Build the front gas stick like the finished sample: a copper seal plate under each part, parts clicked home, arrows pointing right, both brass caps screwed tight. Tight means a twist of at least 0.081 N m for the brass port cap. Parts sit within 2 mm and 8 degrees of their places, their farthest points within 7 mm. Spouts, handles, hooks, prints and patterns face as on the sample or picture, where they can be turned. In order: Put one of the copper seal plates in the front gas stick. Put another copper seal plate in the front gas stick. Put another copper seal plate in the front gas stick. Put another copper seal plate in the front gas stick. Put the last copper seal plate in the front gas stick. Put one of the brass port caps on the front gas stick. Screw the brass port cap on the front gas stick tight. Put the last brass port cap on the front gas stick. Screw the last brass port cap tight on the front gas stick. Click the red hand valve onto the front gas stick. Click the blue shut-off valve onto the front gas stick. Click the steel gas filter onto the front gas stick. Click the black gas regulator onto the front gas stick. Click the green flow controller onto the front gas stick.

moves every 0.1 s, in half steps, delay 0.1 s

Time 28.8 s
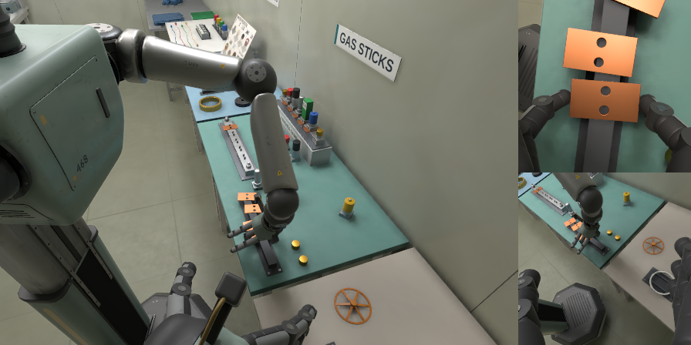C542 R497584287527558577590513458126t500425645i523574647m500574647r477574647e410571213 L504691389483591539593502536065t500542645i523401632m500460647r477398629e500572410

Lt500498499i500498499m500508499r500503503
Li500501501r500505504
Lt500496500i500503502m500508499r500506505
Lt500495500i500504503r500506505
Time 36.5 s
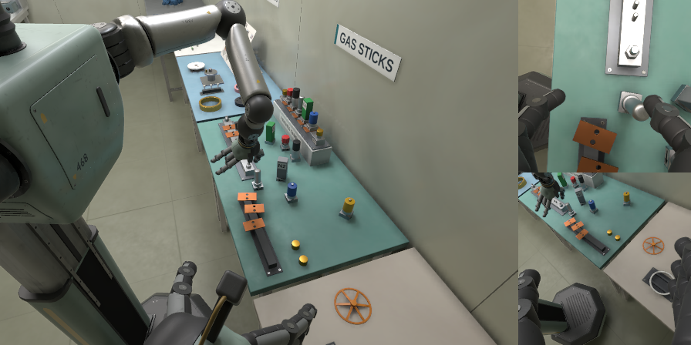C542 R497584287527558577590513458126t500425645i523574647m500574647r477574647e409570213 L489666443487590541595500530078t500549645i523398629m500453647r477404635e487553463

L523516376499502501500e564504374
L522532383e553514372
L522546388e540536384
Re500498500 L519552403499500499500e525548403
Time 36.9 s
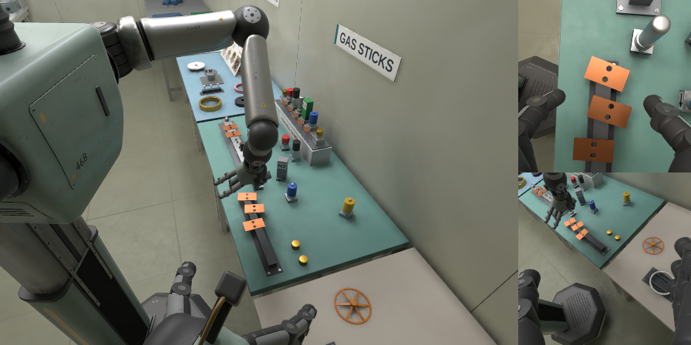C542 R497584287527558577590513458126t500425645i523574647m500574647r477574647e409570213 L494669420487590541596501529078t500549645i523398629m500453647r477404635e497554442

L515550418
L509538441
L504526462
L503514483
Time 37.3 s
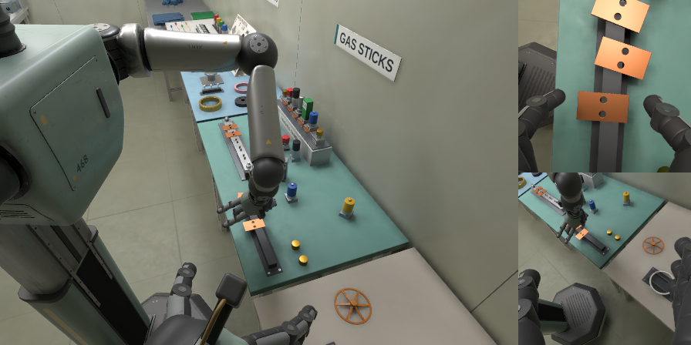C542 R497584286527558577590513458126t500425645i523574647m500574647r477574647e409570212 L498680400487590541596500529078t500549645i523398629m500453647r477404635e500565422

hold
L497500503499502499500
L497498503
hold
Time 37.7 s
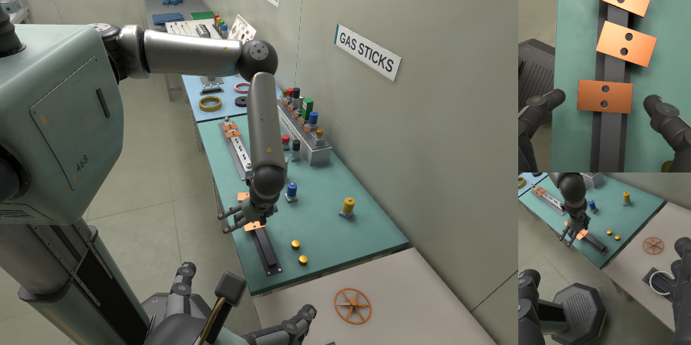C542 R497584287527558577590513458126t500425645i523574647m500574647r477574647e409570213 L498682399488590541596500528078t500549645i523398629m500453647r477404635e500565422

hold
hold
L499498504
L499500507
hold
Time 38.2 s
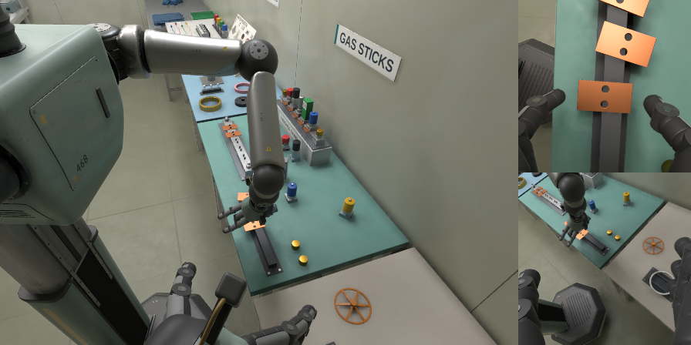C542 R497584286527558577590513458126t500425645i523574647m500574647r477574647e409570212 L498682399488591541596500528078t500549645i523398629m500453647r477404635e500565422

hold
hold
L500516500499500501500
L500534500497498506500
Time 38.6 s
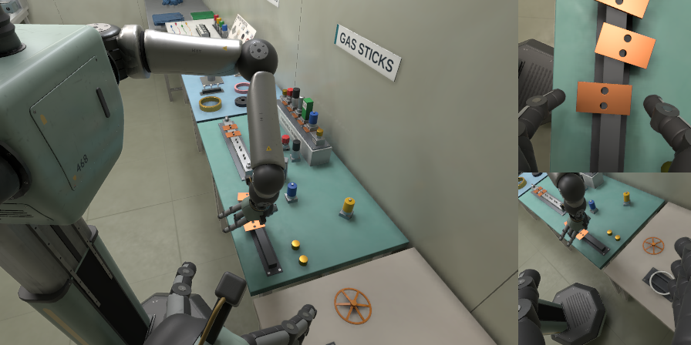C542 R497584287527558577590513458126t500425645i523574647m500574647r477574647e409570212 L498682399488591541596500528078t500549645i523398629m500453647r477404635e500565422

L499542501
L500536503
L499522501
hold
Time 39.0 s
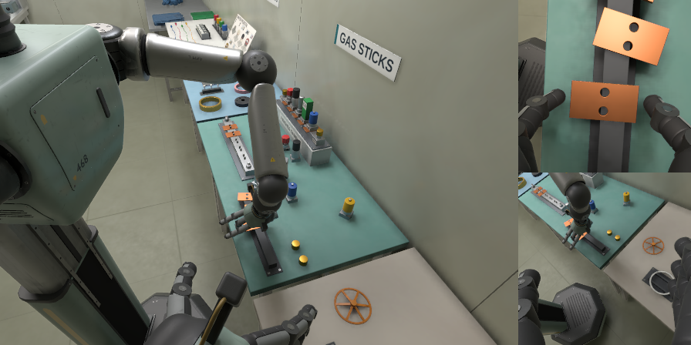C542 R497584287527558577590513458126t500425645i523574647m500574647r477574647e409570212 L498690399485591540596503529078t500549645i523398629m500453647r477404635e500571421

hold
hold
Lt500499500m500501500r500493494
Lt500495500m500505500
Lt500492500m500508500
